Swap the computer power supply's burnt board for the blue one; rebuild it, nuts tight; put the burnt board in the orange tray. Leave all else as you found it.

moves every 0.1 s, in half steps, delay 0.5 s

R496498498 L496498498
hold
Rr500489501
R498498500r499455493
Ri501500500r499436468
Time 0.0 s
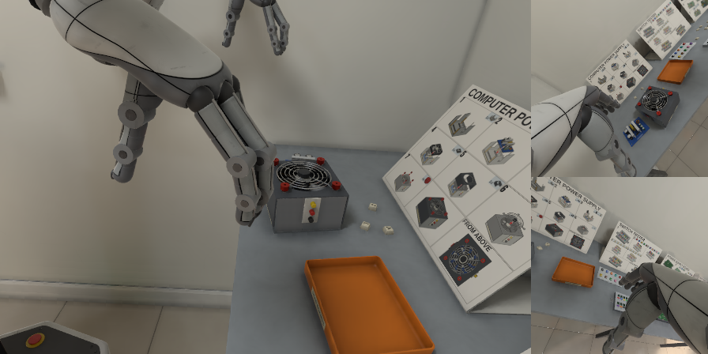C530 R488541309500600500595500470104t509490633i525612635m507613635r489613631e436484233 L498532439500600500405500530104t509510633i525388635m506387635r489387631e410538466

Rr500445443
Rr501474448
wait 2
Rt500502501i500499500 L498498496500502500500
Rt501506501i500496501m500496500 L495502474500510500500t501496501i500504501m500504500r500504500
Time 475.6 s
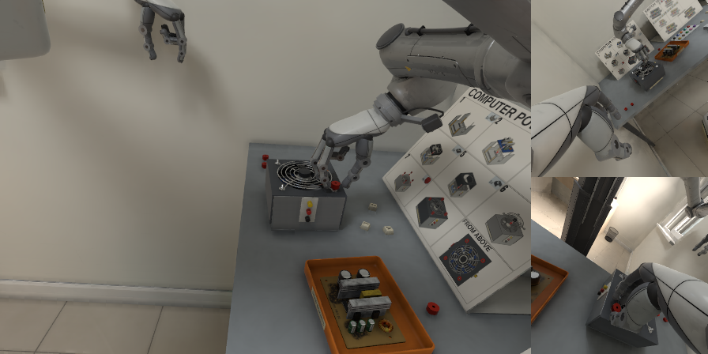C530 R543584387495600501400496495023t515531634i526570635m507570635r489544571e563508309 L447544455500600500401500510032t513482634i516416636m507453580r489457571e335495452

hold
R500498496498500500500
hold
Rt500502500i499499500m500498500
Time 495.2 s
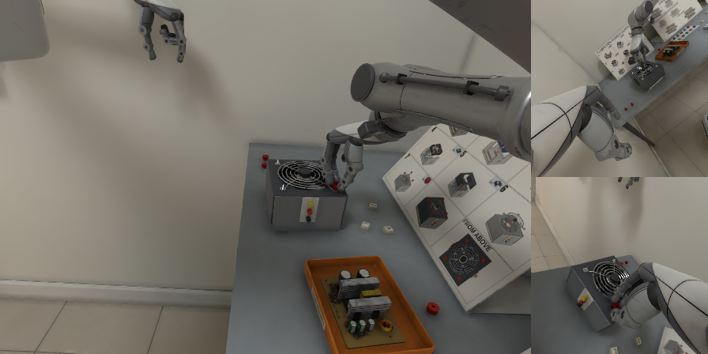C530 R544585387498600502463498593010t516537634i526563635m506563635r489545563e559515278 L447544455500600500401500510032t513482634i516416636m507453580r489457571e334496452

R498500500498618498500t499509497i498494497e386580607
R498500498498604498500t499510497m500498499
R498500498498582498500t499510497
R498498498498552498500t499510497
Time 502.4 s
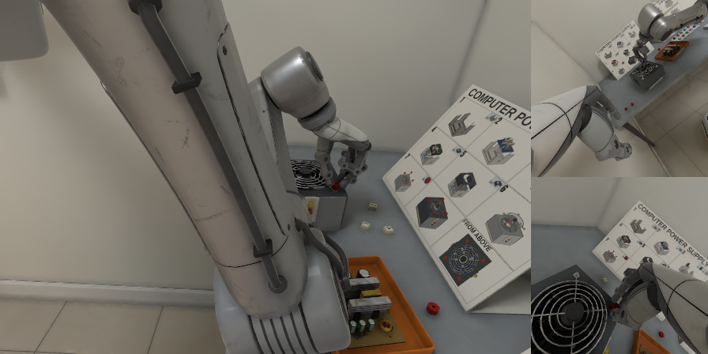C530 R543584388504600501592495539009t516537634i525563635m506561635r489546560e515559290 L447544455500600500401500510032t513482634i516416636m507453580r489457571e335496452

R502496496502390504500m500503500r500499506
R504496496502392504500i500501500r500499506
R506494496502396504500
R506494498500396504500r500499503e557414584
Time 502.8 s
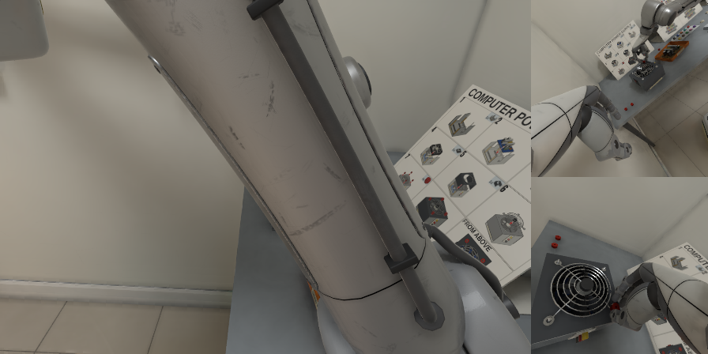C530 R543584388503600502547496588015t516534634i525566635m506564635r489546560e532547277 L447544455500600500401500510032t513482634i516416636m507453580r489457571e335496452

R502492500500392504500
R496492502500390504500r500500501
R496492502498390504500
R496494502498388502500
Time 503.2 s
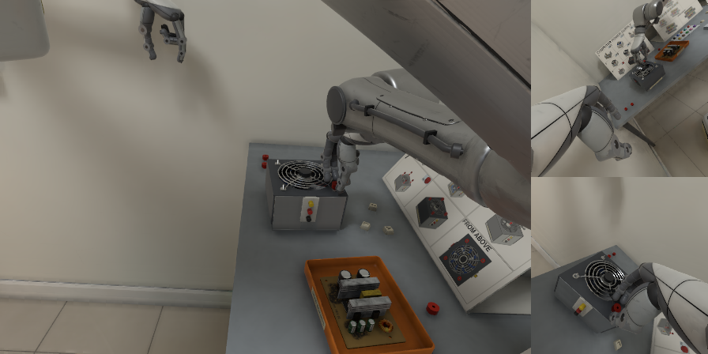C530 R543585387500600503469498595023t515531634i526569635m506571635r489545568e556519277 L447544455500600500401500510032t513482634i516416636m507453580r489457571e335496452

R498496502498388502500
R498496502496388500500
R498496500496388498500e477488615
R498496500498390498500
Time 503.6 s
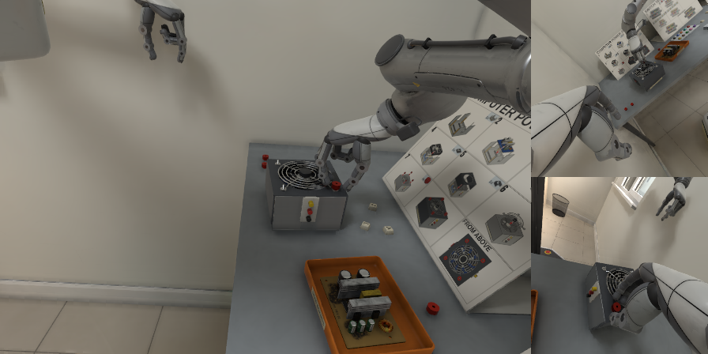C530 R544584387498600503412497548024t515531634i526570635m506571635r489544571e564508294 L447544455500600500401500510032t513482634i516416636m507453580r489457571e335495452

R498498500498390498500e480470593
R498498500496412498500e485460577
R500496500496454498500
hold
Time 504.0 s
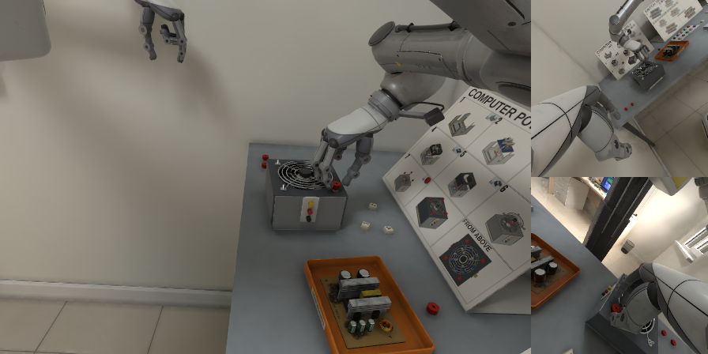C530 R544584387495600500404496471024t515531634i526570635m506571635r489544571e562508317 L447544455500600500401500510032t513482634i516416636m507453580r489457571e335495452

hold
hold
R500502496500502500500t500502500i500498500m500497500
R500504496500504500500t501504500i500496500m500496500
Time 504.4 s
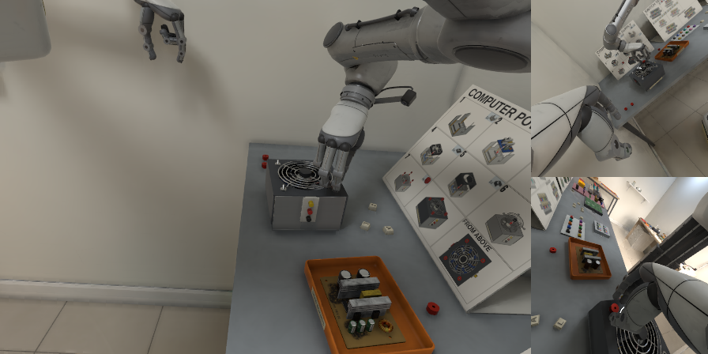C530 R543584388497600497448496414024t515531634i526570635m506571635r489544571e559502334 L447544455500600500401500510032t513482634i516416636m507453580r489457571e334495452

R500502496500506500500m500496500
R498500498502506500500t501503500i500496500m500496500
R500498498502508500500t500498500i500496500m500496500
R500498496500516500500i500496500m500496500
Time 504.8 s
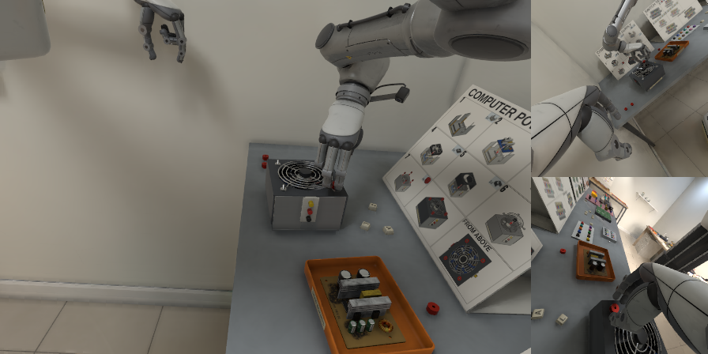C530 R544584388498600496453495412024t515531634i526570635m506571635r489544571e558501335 L447544455500600500401500510032t513482634i516416636m507453580r489457571e334495451

R500498496500536500500i500496500m500496500
R500500496500558500500t500504500i500501500m501500500e511500474
R500500498500582500500t501509498i499499499m500499499r500500498
R502498496502600500500t500502500i500499500m500499500r500500501
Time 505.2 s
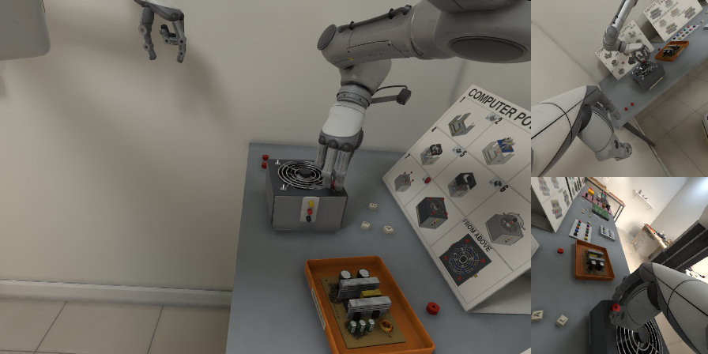C530 R543584388498600496450495413017t516533634i526566635m506566635r489544571e558502335 L447544455500600500401500510032t513482634i516416636m507453580r489457571e334495451

R502498494502608500500t500502500i500499500m500499500
R500498494502610502500t500505499i500497500m500498500r500500499e522500401
R500498496502610502500t501510497i499496498m500495498r500500497
R500498496502610500500t501511497
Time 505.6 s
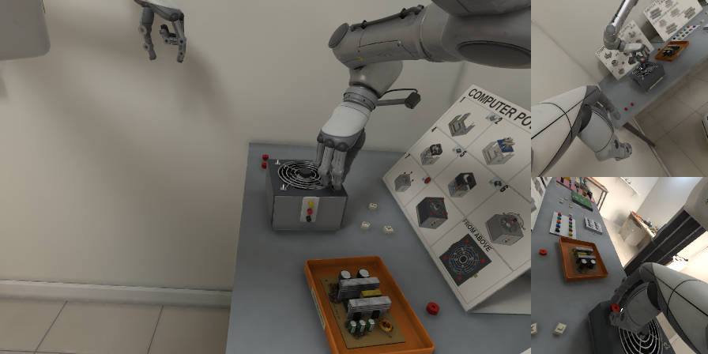C530 R543584387497600496431495428014t515532634i526562635m507562635r489544571e560502331 L447544455500600500401500510032t513482634i516416636m507453580r489457571e334495451

R500500494502610500500t501511497i499495498m500493497r500500497e510488394
R502500494504608500500t501510497i499495499r500500497
R500500494504600500500t500509498r500500497e495502414
R496498496504592500500t500509498i499494498m499493497r500500497e471554413
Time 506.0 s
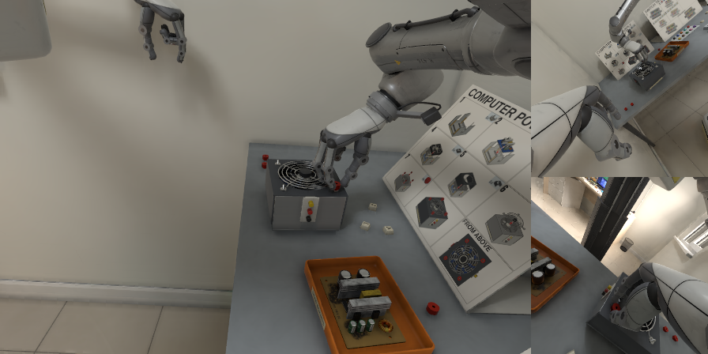C530 R543585388497600499400496494013t516534634i526562635m507562635r489544571e565502314 L447544455500600500401500510032t513482634i516416636m507453580r489457571e334495451

R492500498504590500500t500508498r500501497e442612412
R494500496504594500500t500509497r500501497e417642423
R496500496504600498500t501510497i499496499r500501497
R498500498504606496500t501510497
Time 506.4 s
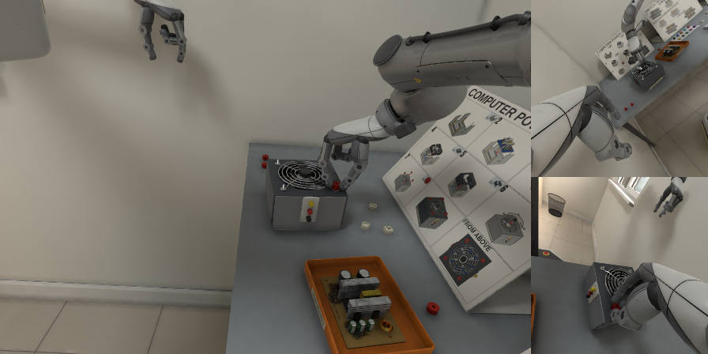C530 R544585388497600501425498566010t516536634i526562635m507562635r489544567e567500293 L447544455500600500401500510032t513482634i516416636m507453580r489457571e334495452

R498500498502610496500t500510497r500501498
R498500498500612498500t500510498m500495498
R498500500500612498500t500509498r500502499
R498502500500610496500t500509497e394586594
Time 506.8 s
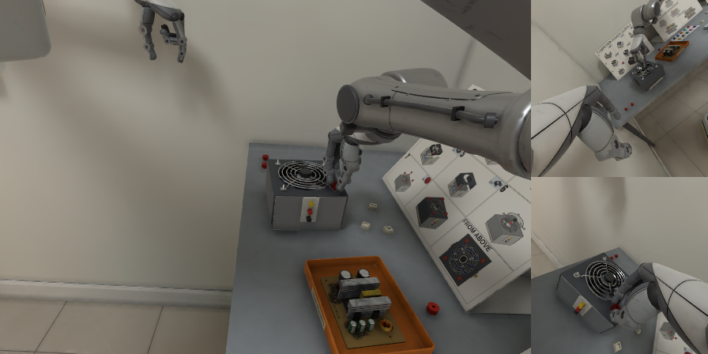C530 R543584388498600502482497598010t516535634i525560635m507561635r489545563e557517276 L447544455500600500401500510032t513482634i516416636m507453580r489457571e334495452

R498502500498602498500t500509497
R498502500498586498500t500510497
R496502500498562498500t500510497
R496500498498532498500t500510497
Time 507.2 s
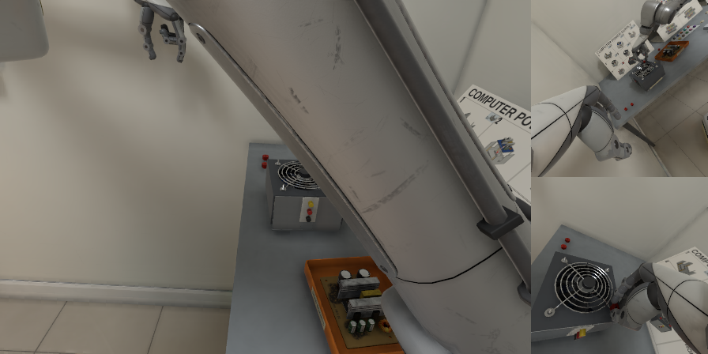C530 R544584387501600504555496583008t516536634i526561635m506560635r489546561e535545276 L447544455500600500401500510032t513482634i516416636m507453580r489457571e335496452

Rt500509497e499500514
R500502498t500507498
Rt499504499i499498499m500497499r500499501
R498500498500494500500t500503499i500499499m500499499
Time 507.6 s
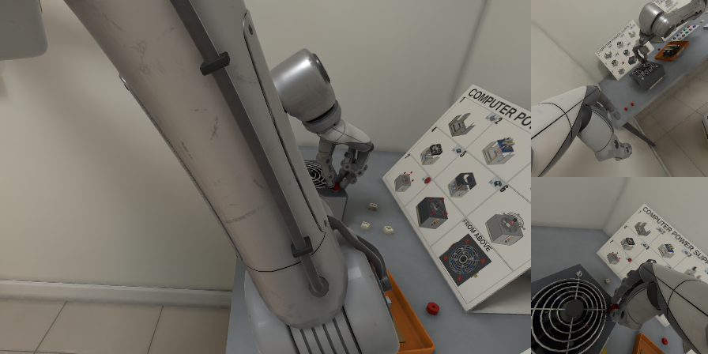C530 R544584387503600502596496526008t516536634i525560635m507560634r489547560e515559294 L447544455500600500401500510032t513482634i516416636m507453580r489457571e335496452

R498496498500480500500t500501500i500499500m500499500r500501500
R500494498500456500500t500501500i500500501m500501500r500501499
R502496498500424500500t500499500i499500500
R500498498500400500500i500501500m500501500e590442406
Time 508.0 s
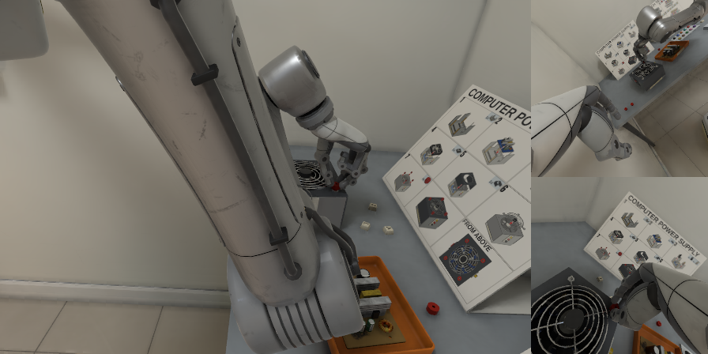C530 R544584387504600501599495513008t516536634i525561635m507560635r489547560e513560299 L447544455500600500401500510032t513482634i516416636m507453580r489457571e335496452

R500498496500390502500t500498499i500502499m500502500
R500498496502388502500t499496500i500505500m500505500
R500496498502388502500t499495500i500507500m500510500r500498504
R500496498502386504500r500497507
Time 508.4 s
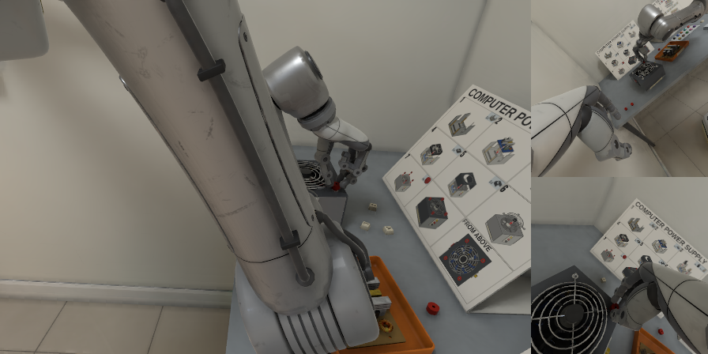C530 R544584387504600501596495528009t516536634i526562636m507561635r489547560e516559294 L447544455500600500401500510032t513482634i516416636m507453580r489457571e335496452

R500496498502388504500t500499500m500504500r500497508
R504496496502392504500t500500501m500500501r500498507
R506494496502400504500i500501500
R508494498500406504500r500500503
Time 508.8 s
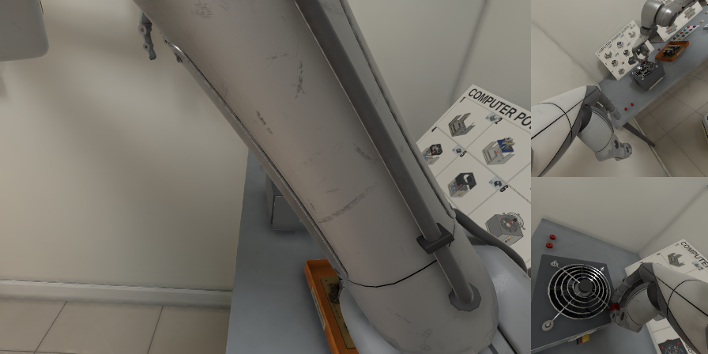C530 R543584388503600502551496586014t516534633i525564635m507563635r489547560e535544277 L447544455500600500401500510032t513482634i516416636m507453580r489457571e335496452

R504494500500404502500
R498492502500398504500
R496492502498392504500
R496494502498390502500
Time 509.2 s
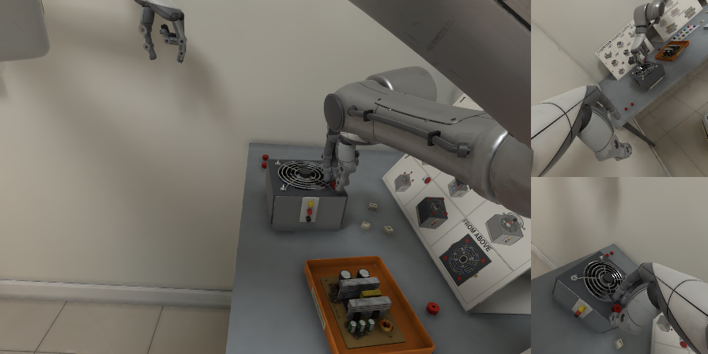C530 R543585387500600503474497596023t515531634i525570635m507570635r489544568e558516277 L447544455500600500401500510032t513482634i516416636m507453580r489457571e335496452

R498494502498422502500
R498496500498466502500
hold
hold
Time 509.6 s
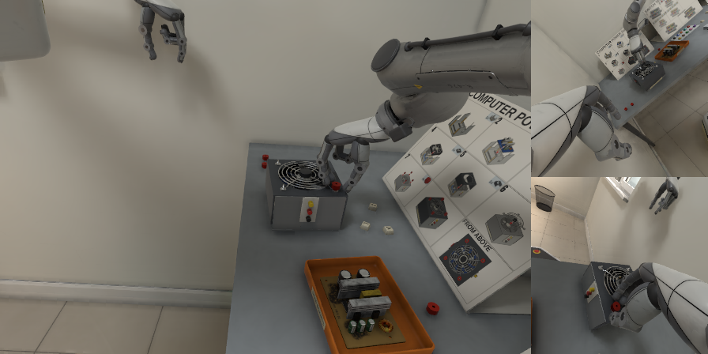C530 R544584387498600503418497557024t515531635i525571635m506570636r489544571e566502293 L447544455500600500401500510032t513482634i516416636m507453580r489457571e335495452

hold
hold
R498502502500502500500t501504500i500498500m500497500
R498504502500504500500t501506500i500495500m500495500
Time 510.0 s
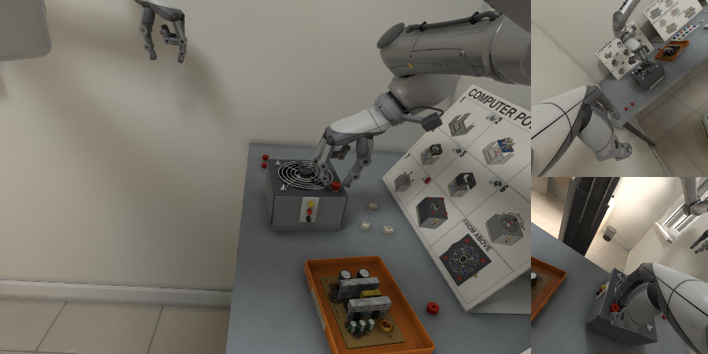C530 R544584388495600501400495507024t515531635i525571635m506570636r489544571e565504308 L447544455500600500401500510032t513482634i516416636m507453580r489457571e335495452

R498502500500506500500t501506500m500495500
R498500498500506500500t500501500i500495500m500494500
R498498496500508500500i500495500m500495500
R498498498500516500500i500495500
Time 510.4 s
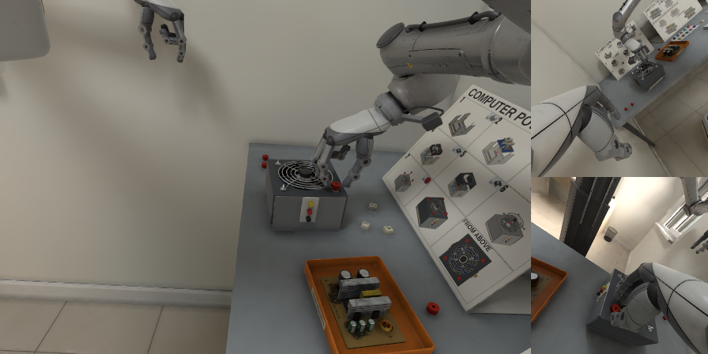C530 R544584387495600500400495507024t515531635i525571635m506570636r489544571e565504308 L447544455500600500401500510032t513482634i516416636m507453580r489457571e334495452

R500500498500536500500t501507498i500500499m500499499
R500500498500558500500t501512497i499499499m500498498r500500498
R500500496500584498500t502515496i499498498m500497497r500500497e505490424
R500500494502600498500t501513496i499496498m500497498r500500497
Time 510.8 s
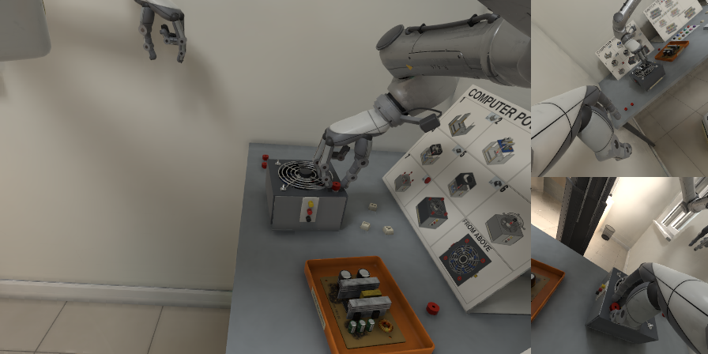C530 R543584388495600500401495511015t516534635i525566635m506564636r489544571e565504308 L447544455500600500401500510032t513482634i516416636m507453580r489457571e334495452

R496498496504600500500t501512497i499494498r500500497e494504412
R494498496504596500500t500510497r500500497e471550415
R492498500504594500500t500510497r500500497
R492500500504598500500t500510497r500500497e425624431
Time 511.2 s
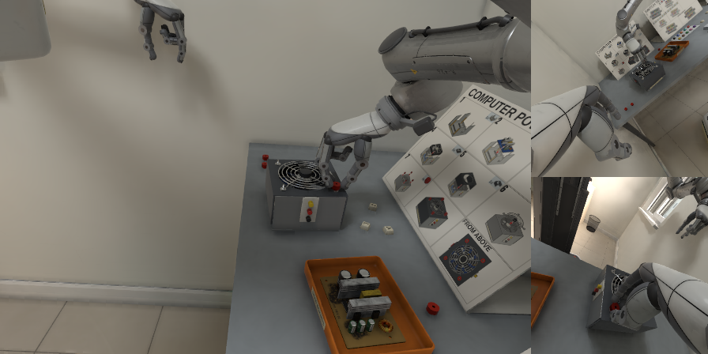C530 R544585388496600500406496534011t516535634i526563635m506561635r489544571e566504301 L447544455500600500401500510032t513482634i516416636m507453580r489457571e334495452

R494500500504602500500t500511497r500501497e404644452
R498500500502608498500t500511497r500501497
R498498500502610496500t500511497r500501497
R498498500500612496500t500512497m500499500
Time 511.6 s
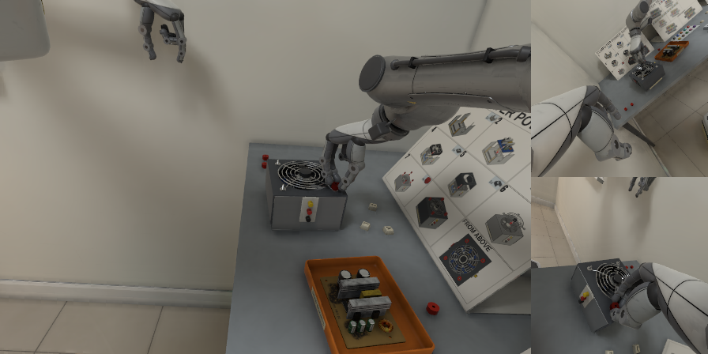C530 R544585388498600502450498587009t516537634i525564635m507560634r489544567e564506284 L447544455500600500401500510032t513482634i516416636m507453580r489457571e334495451

R500500502500614496500t500512497r500501498
R500502502500612496500t500511497i499496499e394586598
R498502500498602498500t499507498i500499500m500501501r500501500
R498502500498584498500t499506498r500500502
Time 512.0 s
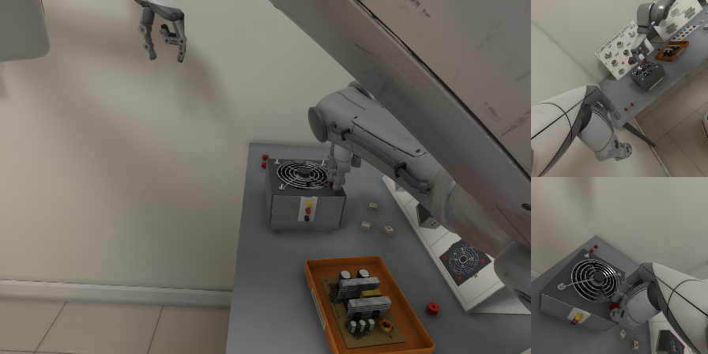C530 R543584388499600503520497598009t516536634i525563635m507560633r489545563e546532273 L447544455500600500401500510032t513482634i516416636m507453580r489457571e334495452

R498502500498558498500t499506498i500498499r500500503
R500502500498528498500t499506498r500499503
R500502498t499506498m500499499
R500502498498502498500t499506498
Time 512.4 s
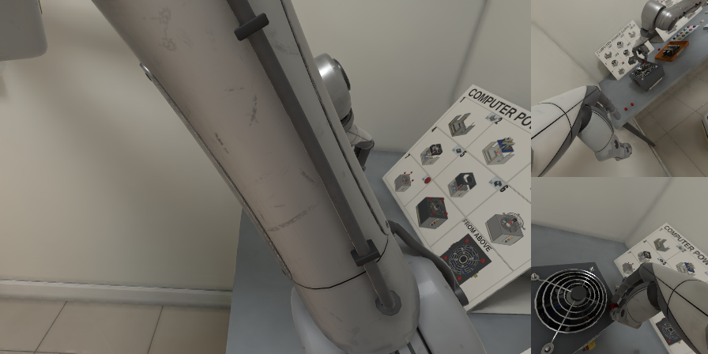C530 R544584388502600504584496554008t516537634i525562634m507559634r489546560e523554286 L447544455500600500401500510032t513482634i516416636m507453580r489457571e335496452

Rt499506498
Rt499506499
Rt499503499i500499500
Rt500501500i500499500m500499500
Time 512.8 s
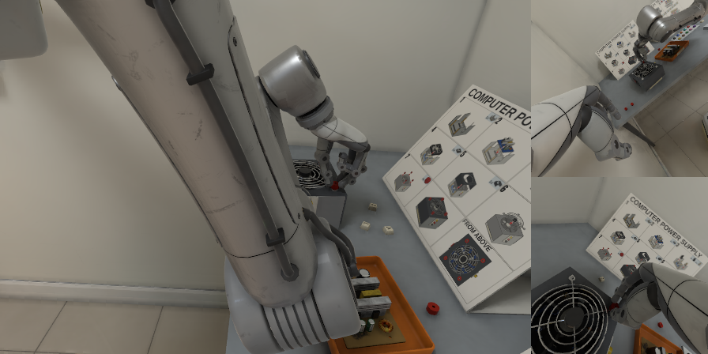C530 R543584388504600502599496514008t516537634i526562634m506560635r489546563e512560299 L447544455500600500401500510032t513482634i516416636m507453580r489457571e335496452

Rt500499500i500501500m500501500
hold
Rt500499500i500502500m500502500
Ri500502500m500502500
Rt499496499i500505500m500506500
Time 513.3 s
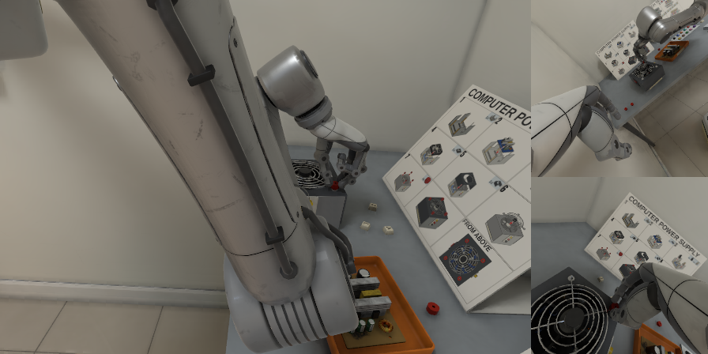C530 R543584388505600501599495513010t516536634i526563635m506560634r489545564e512561299 L447544455500600500401500510032t513482634i516416636m507453580r489457571e335496452

Rt499492499i500508500m500512501r500499503
Ri500507501r500499505
Rt499497500m500506501r500499506
R500492496
R502480496500498502500e514494505
R498472504500492500500r500500501
R487476519500482500500r500500501
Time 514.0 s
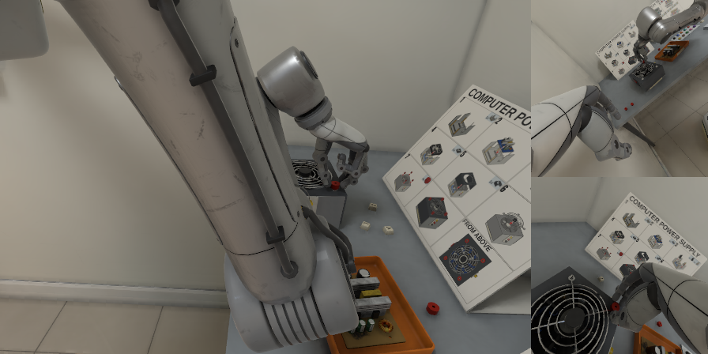C530 R543584388505600501599495513020t516532634i526568634m506567634r489545564e512561300 L447544455500600500401500510032t513482634i516416636m507453580r489457571e335495452

R474484541500472500500
R463492565500468500500
R457496578500466500500e512488551
R453496582500464502500e514486553
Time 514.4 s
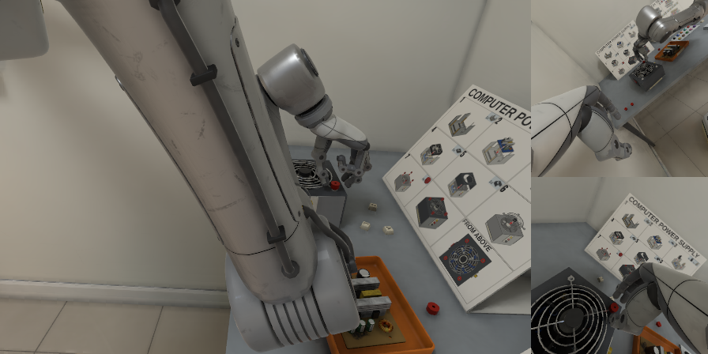C530 R543583388504600501599496513028t515528634i526572635m506573635r489544570e513560300 L447544455500600500401500510032t513482634i516416636m507453580r489457571e335495452

R453498582502462502500e514484551
R453498580502462500500
R453498580502462500500
R453498582502460502500
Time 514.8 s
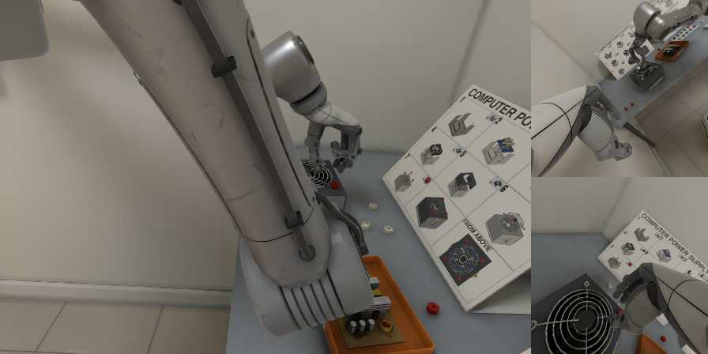C530 R539579396505600501595495530028t515529634i526572635m506573635r489544571e515559304 L447544455500600500401500510032t513482634i516416636m507453580r489457571e335495452

R455498582502460502500
R455496580504462502500e512474555
R455500578504462502500
R457506574502460500500
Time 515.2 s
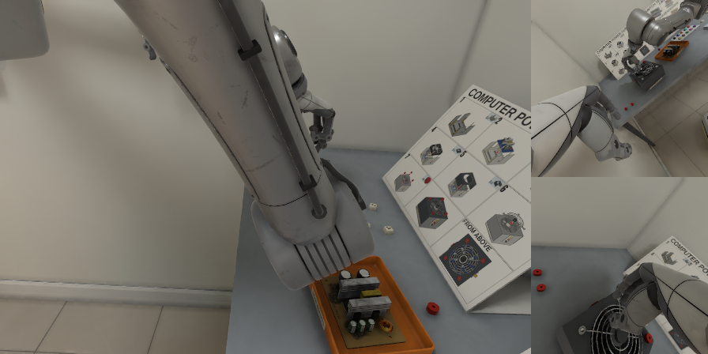C530 R529579414504600501584496554028t515529634i526572635m506573635r489544571e518556315 L447544455500600500401500510032t513482634i516416636m507453580r489457571e335495452

R463518563502460500500
R474538545502462502500
R483556525502464502500
R494564510504466502500
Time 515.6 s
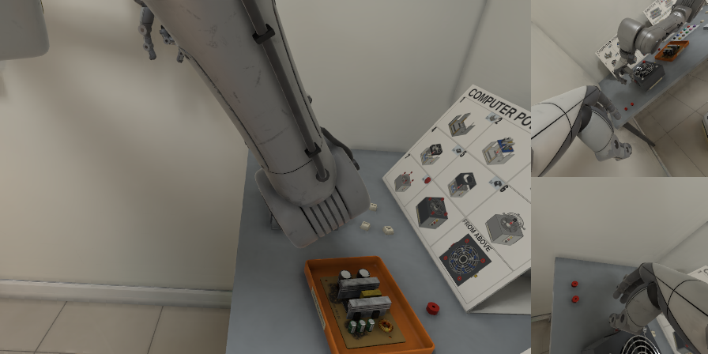C530 R519579432503600502566496575028t515529634i526572635m506573635r489544571e519551327 L447544455500600500401500510032t513482634i516416636m507453580r489457571e335495452

R500562500504472502500
R502548496502480502500
R500530496502488502500
R500514496502494500500
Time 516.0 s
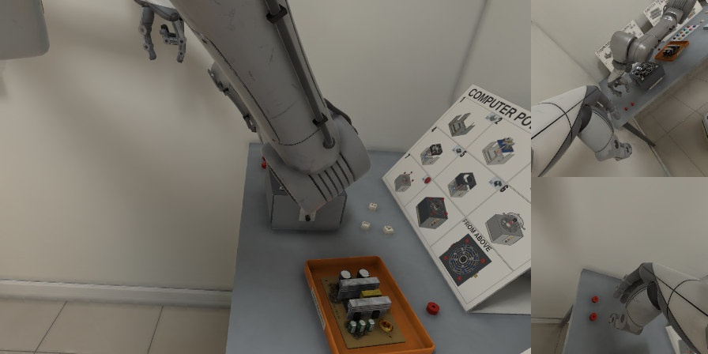C530 R511584445502600503542497591028t515529634i526572635m506573635r489544571e520547335 L447544455500600500401500510032t513482634i516416636m507453580r489457571e335495452

R502504496
R502500498
hold
hold
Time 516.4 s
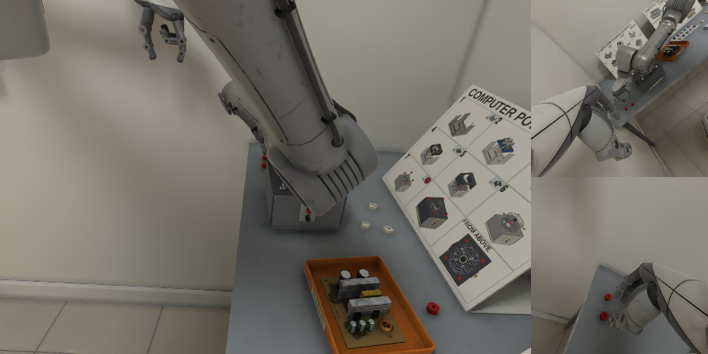C530 R510596447501600504523496597028t515529634i526572635m506573635r489544571e522547334 L447544455500600500401500510032t513482634i516416636m507453580r489457571e335495452

R500498496
hold
hold
hold
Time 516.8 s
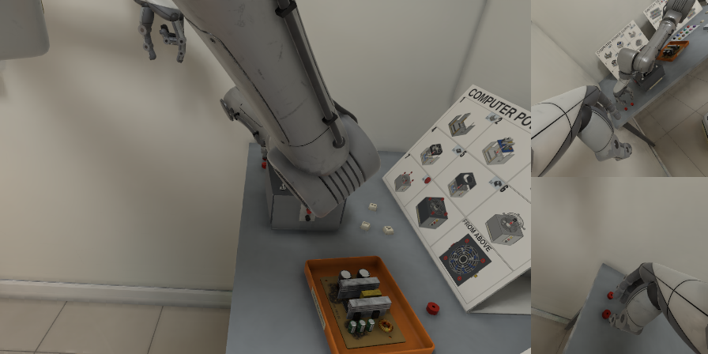C530 R510598447501600504520496598028t515529634i526572635m506573635r489544571e522547333 L447544455500600500401500510032t513482634i516416636m507453580r489457571e335495452

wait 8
R498512496e502496504
R498526496e498500504
R500532496e492504504
R498528496500498500500e488506504
R498524496
R498520498
R500512498
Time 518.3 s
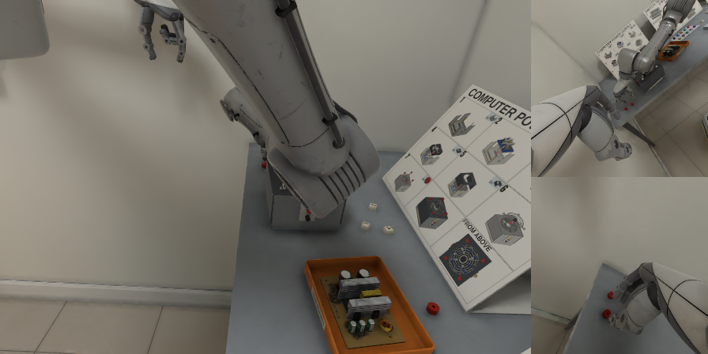C530 R510599447501600504520496598028t515529634i526572635m506573635r489544571e522547333 L447544455500600500401500510032t513482634i516416636m507453580r489457571e335495452

hold
hold
hold
Ri500498500m500499500
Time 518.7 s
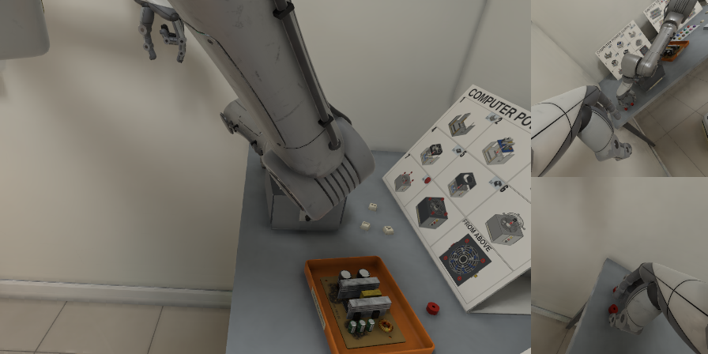C530 R510606447501600504520496598028t515529634i526572635m506573635r489544571e520548333 L447544455500600500401500510032t513482634i516416636m507453580r489457571e335495452

Rt501504500i500495500m500496500
Ri500495500
Ri500495500m500496500
Rt500503501i500495500m500496501
Ri500495500m500496501
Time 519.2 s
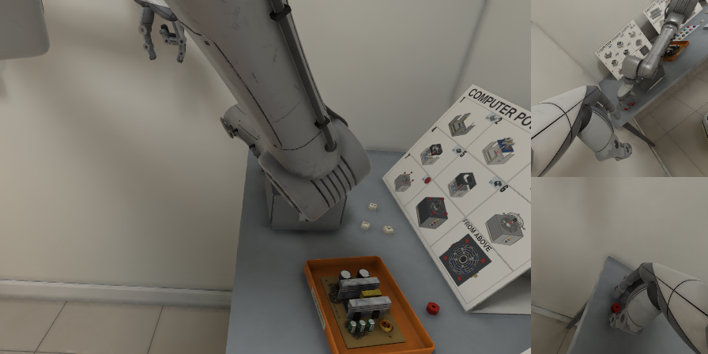C530 R510607447501600504520496598028t515529634i526572635m506573635r489544571e520548333 L447544455500600500401500510032t513482634i516416636m507453580r489457571e335495452

Rt501503500i500495500m500495500
Rt501506500m500494500
Ri500499500
Rt500504499i499497499m500499499
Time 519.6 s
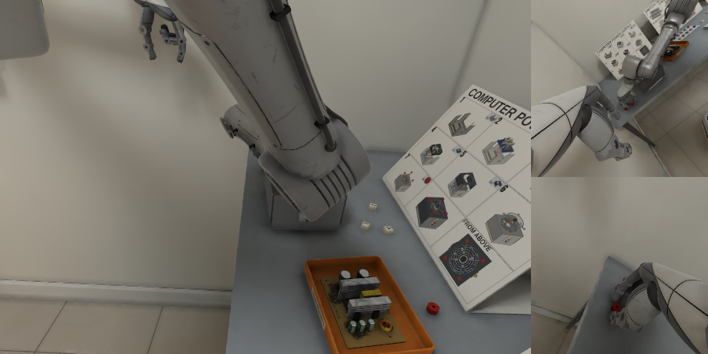C530 R510607447501600504520496598019t516532634i526567636m506568635r489544571e520548333 L447544455500600500401500510032t513482634i516416636m507453580r489457571e335495452

Rt501508497i499495498m500498497r500500497
Rt501508497
R500496498t501510497i499493498m500495498r500500497
R500484498t501510497r500500497
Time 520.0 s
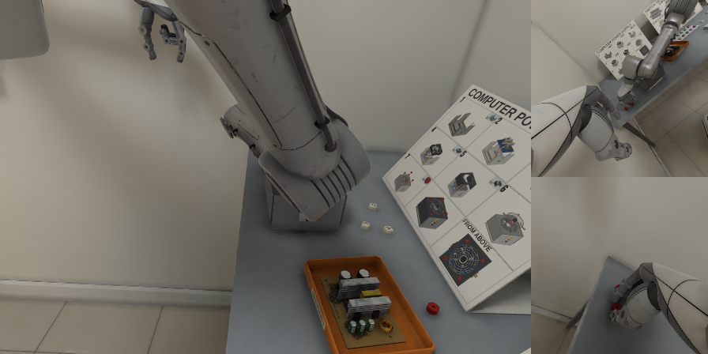C530 R510607447501600504520496598012t516535635i526562636m506563636r489544571e520548333 L447544455500600500401500510032t513482634i516416636m507453580r489457571e335495452

R500470498500496500500t501510497r500500497
R500456498500486500500t501510497m500496499r500500497
R500446498500474502500t501510497r500500497
R500440496500466502500t501511497r500501497
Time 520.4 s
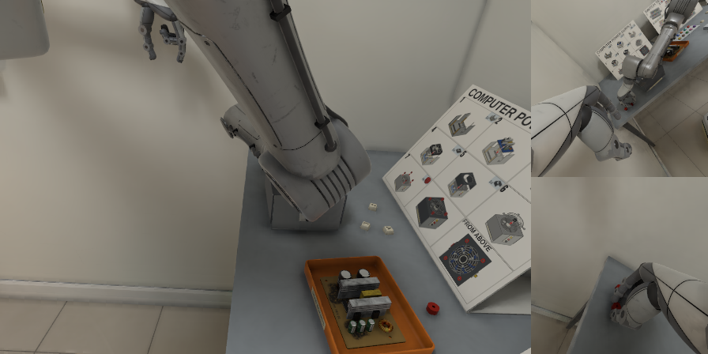C530 R510607447501600504520496598010t516536634i526562636m507563634r489544569e520548333 L447544455500600500401500510032t513482634i516416636m507453580r489457571e335495452

R500436496500464500500t501512497i498492498m500495498r500501497
R500434498500462500500t501513497
R500436496500462502500t501512497i498492497r500501498
R502442490500464502500t501513496
